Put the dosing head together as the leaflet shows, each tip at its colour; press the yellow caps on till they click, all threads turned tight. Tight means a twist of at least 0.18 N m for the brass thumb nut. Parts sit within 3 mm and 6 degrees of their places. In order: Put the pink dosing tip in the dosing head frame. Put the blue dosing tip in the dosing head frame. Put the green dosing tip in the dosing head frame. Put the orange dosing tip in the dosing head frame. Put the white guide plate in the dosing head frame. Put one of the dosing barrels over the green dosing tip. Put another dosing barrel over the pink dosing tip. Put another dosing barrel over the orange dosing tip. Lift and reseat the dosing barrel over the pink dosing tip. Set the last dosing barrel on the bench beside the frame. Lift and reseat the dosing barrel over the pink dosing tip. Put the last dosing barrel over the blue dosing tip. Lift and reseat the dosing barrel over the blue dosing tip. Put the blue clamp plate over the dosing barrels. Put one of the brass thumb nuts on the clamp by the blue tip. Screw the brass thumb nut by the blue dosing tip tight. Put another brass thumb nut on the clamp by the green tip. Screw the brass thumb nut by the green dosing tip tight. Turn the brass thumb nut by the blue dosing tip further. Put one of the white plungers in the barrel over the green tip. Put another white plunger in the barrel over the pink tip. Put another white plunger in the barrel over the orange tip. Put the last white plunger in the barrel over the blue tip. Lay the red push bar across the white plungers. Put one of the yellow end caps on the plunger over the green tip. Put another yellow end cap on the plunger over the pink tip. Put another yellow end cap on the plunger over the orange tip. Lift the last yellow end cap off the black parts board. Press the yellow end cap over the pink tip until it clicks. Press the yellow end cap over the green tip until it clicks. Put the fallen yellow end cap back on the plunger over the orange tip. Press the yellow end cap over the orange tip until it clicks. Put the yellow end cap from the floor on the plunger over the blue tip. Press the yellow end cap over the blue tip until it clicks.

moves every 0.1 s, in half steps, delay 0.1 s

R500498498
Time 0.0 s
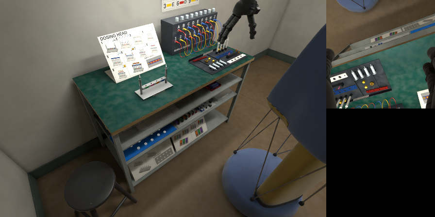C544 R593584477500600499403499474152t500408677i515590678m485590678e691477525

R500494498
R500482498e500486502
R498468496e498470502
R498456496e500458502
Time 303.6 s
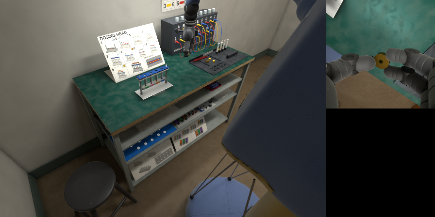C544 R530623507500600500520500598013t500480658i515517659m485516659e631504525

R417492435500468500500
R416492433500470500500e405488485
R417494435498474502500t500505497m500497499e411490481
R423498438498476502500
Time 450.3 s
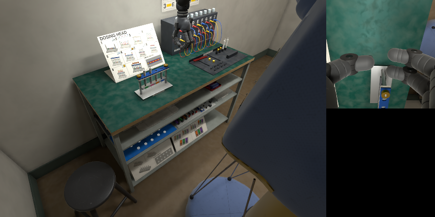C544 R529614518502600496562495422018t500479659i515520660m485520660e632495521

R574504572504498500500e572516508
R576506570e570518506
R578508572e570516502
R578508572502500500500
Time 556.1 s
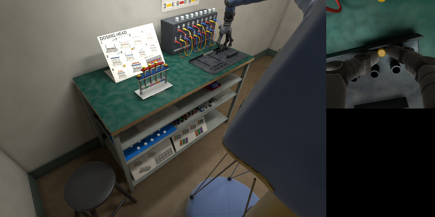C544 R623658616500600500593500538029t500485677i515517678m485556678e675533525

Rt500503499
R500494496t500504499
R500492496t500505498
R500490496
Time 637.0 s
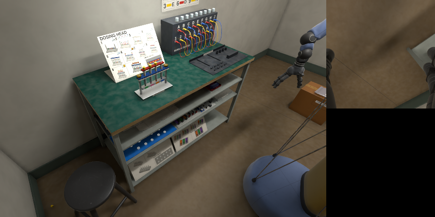C544 R728700529500600500400500503152t500408676i515590678m485591678e808547563

B509546570
B508544565
B507539558
B507531548
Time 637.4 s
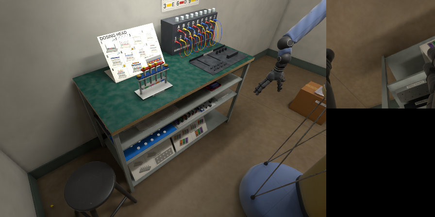C544 R687700511501600500402501483152t500408676i515590678m485591678e759547560

B505523535
B503515522
B502507511
B504503508
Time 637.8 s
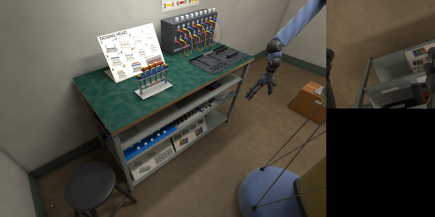C544 R673700502501600500403501475152t500408676i515590678m485591678e740547556

B510505516
B517510530
B524515542
B530519553
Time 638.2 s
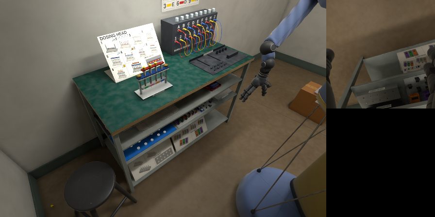C544 R653700496500600500406500467152t500408676i515590678m485591678e715547555

B534522561
B537524567
B540526572
B541527573
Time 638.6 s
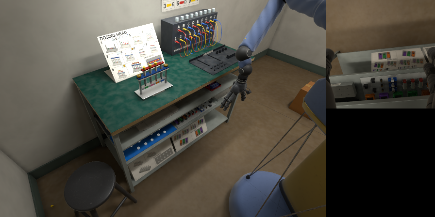C544 R608700473500600500415500448152t500408676i515590678m485591678e657547545

B540526572
B538525569
B535523563
B530519554
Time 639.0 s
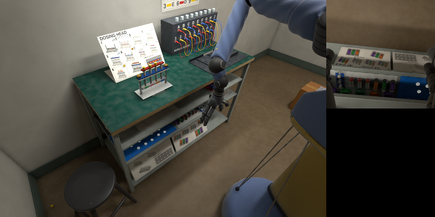C544 R568700441501600500427501431152t500408676i515590678m485591678e602547521

B524515542
B518511532
B510506518
B505502508
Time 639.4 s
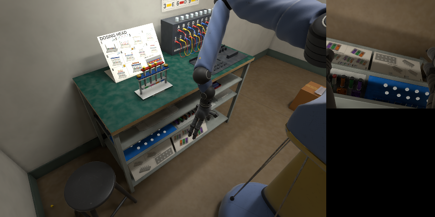C544 R552700423501600500434501424152t500408676i515590678m485591678e577546507

B506498510
B514494522
B523490535
B531488546
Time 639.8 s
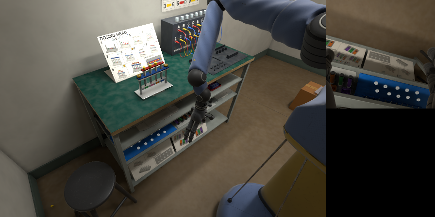C544 R540700416500600500440500420152t500408676i515590678m485591678e559547500

B537487556
B542485565
B545484569
B548483573
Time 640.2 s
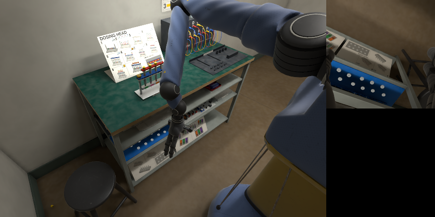C544 R506700388500600500456500410152t500408676i515590678m485591678e508547475

B548483573
B547484571
B545485567
B539486559
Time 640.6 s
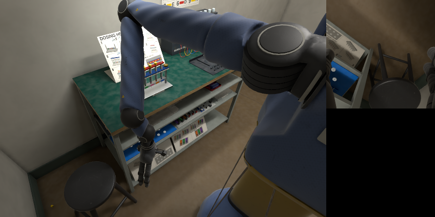C544 R474700350501600500477501403152t500408676i515590678m485591678e458547435

B533487551
B525490539
B518493528
B509497514
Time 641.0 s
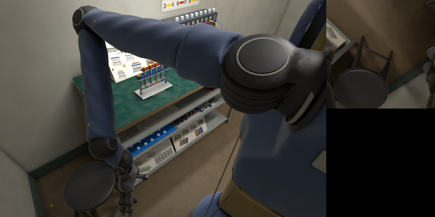C544 R460700325501600501489501401152t500408676i515590678m485591678e434547408

B503498504
B503494500
B505489499
B507483499
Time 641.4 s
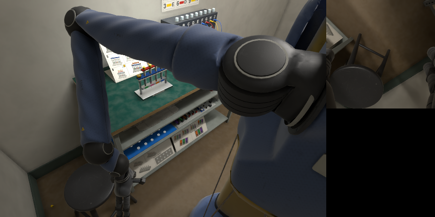C544 R457700324500600500490500401152t500408676i515590678m485591678e429547406

B510477499
B513472499
B514468499
B516464500
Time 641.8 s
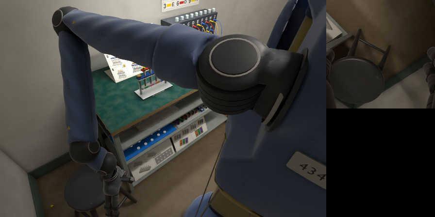C544 R444700326500600500490500401152t500408676i515590678m485591678e417547408

B517462500
B518459500
B520456500
B520457499
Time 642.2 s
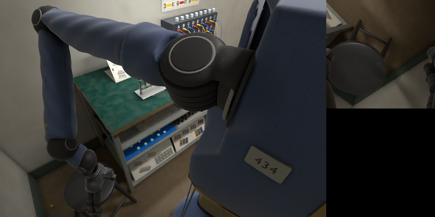C544 R424700329500600500490500401152t500408676i515590678m485591678e397547411

B520456499
B520457500
B519459500
B517461500
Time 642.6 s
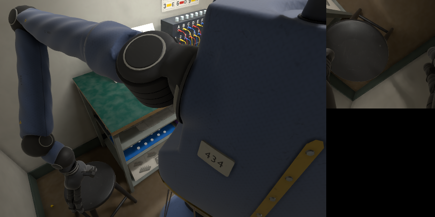C544 R404700332500600500489500401152t500408676i515590678m485591678e377547414

B516463500
B515468500
B513473500
B511477500
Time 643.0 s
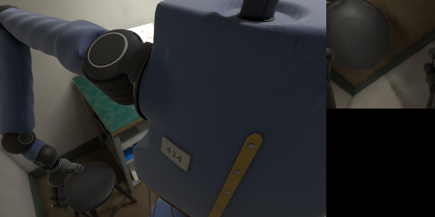C544 R388700334500600500489500401152t500408676i515590678m485591678e361547416

B508482500
B505487499
B503493500
hold
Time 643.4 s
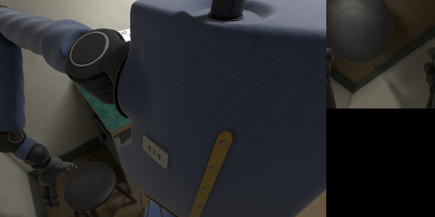C544 R381700335500600500489500401152t500408676i515590678m485591678e354547417

hold
hold
hold
hold
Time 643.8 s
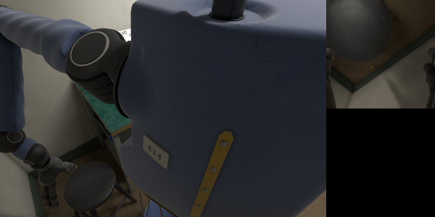C544 R382700335500600500489500401152t500408676i515590678m485591678e354547417

R486496507t500509500i500491500m500491500
R467494514t500512500i500487500m500487500
R447496521500500502500t500512500i500488500m500488500
R430498526t500509500i500488500m500489500
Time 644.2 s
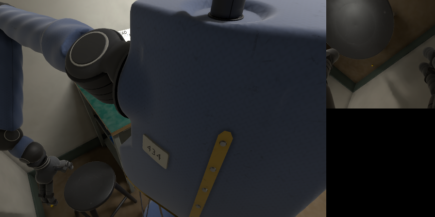C544 R374700338500600500489500401136t500420677i515578678m485579678e357544420

R420498530500498502500t500507500i500488500m500488500
R416500531500498504500t500506500i500488500m500488500
R418504532t500506500i500488500m500488500e517496521
R418508530t500507500i500488500m500488500
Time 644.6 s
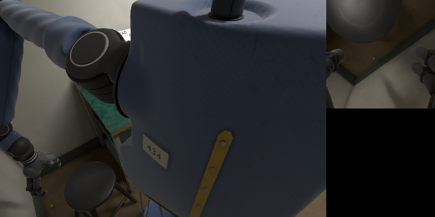C544 R356701344499600500490500400114t500428677i515564678m485565678e361541425

R418510532500500504500t500508500i500495500m500495500
R418514532t500508499i500495500m500495500
R418520530500498504500t500509500i500498500m500497500
R420524528500498504500t500501500i500496500m500496500
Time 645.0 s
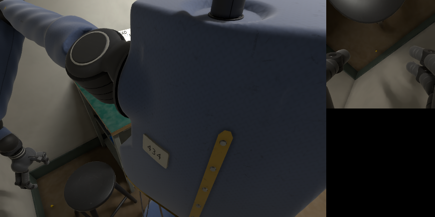C544 R337705351497600500491500400096t500438677i515556678m485557678e361541425

R422530530502500504500t500516500i500484499m500484499
R424536528502500504500t500503500i500499500m500499500
R430542526500500504500t500504500i500499500m500499500
R433548524500500504500t500496499i500508500m500507500
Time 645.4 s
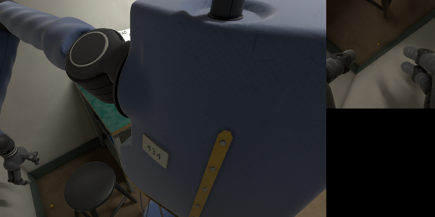C544 R320713357496600500491500400084t500445677i515551678m485551678e357544420

R439556523500498504500t500498500i500505500m500504500
R443562521
R451568515500500504500
R459574514502500506500
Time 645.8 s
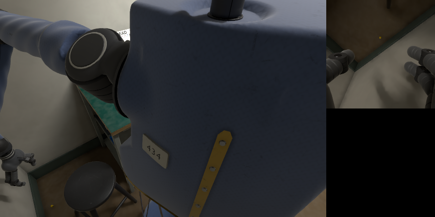C544 R306728362494600500492500400090t500443677i515555678m485555678e350551411

R465576512
R473580509500500504500
R480584507500500504500e470560430
R486584503e474562428
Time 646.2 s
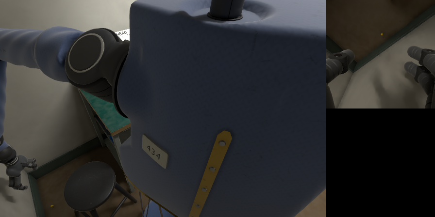C544 R299747364492600501492500400090t500443677i515555678m485555678e344562398

R492578500500498504500e478564431
R498568500
R500552500500500504500
R502536502
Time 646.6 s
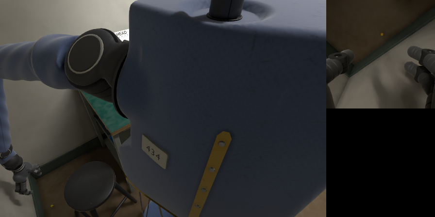C544 R298763364491600501493500400090t500443677i515555678m485555678e340574386

R502516500
hold
hold
hold
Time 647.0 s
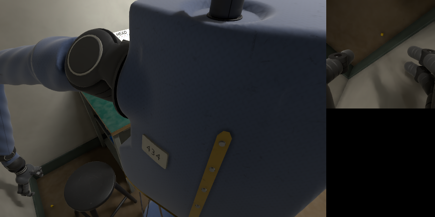C544 R298766364490599501493500400090t500443677i515555678m485555678e340576384

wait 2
R502500500
R502508500e498522492
R502518500e498532492
R502526500e500540494
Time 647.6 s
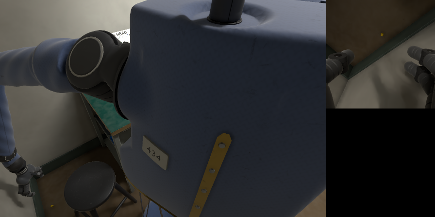C544 R298768364490599501493500400090t500443677i515555678m485555678e340578384

R500532500e499546490
R502542502e499552488
R500546500e499558488
R500544502e501558490
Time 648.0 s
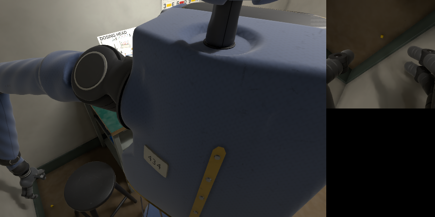C544 R298778364490600500493500400090t500443677i515555678m485555678e340588383

R500534500e500548492
R502528500e498542494
R502532500e498546494
R502540500e500554494
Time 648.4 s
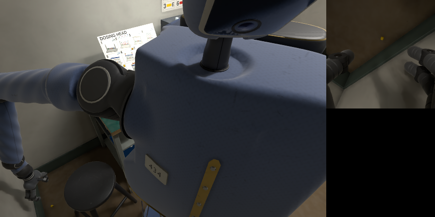C544 R298787364490599501493500400090t500443677i515555678m485555678e340597383

R500538500e500550494
R500536502e500550494
R500534500e500548494
R502532500e498546492
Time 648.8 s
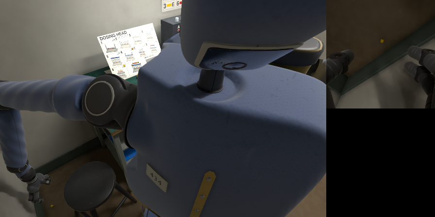C544 R298796364490599501493500400090t500443677i515555678m485555678e340606383

R502538500e498550492
R500540500e500552492
R500536500e500550492
R502530500e500542494
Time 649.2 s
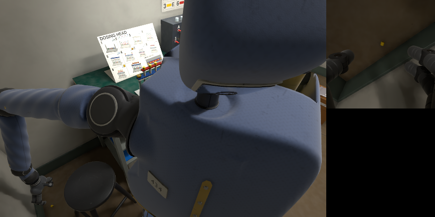C544 R297805364490599501493500400090t500443677i515555678m485555678e340615383

R502528500e498542494
R500534500e498546494
R500540500e500554492
R502536500e500548492
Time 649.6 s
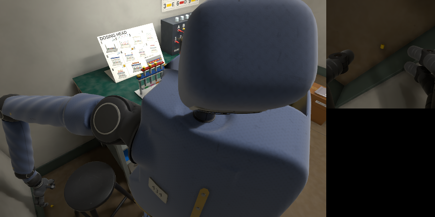C544 R298814364490599501493500400090t500443677i515555678m485555678e340623383

R502530500e498544494
R500534500e500548494
R500536500e500548492
R502532502e498546492
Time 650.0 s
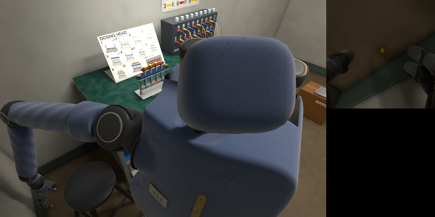C544 R298822364490599501493500400090t500443677i515555678m485555678e340632383

R502532500e498546494
R500534500e500548496
R500532500e500546496
R500524500e500538498
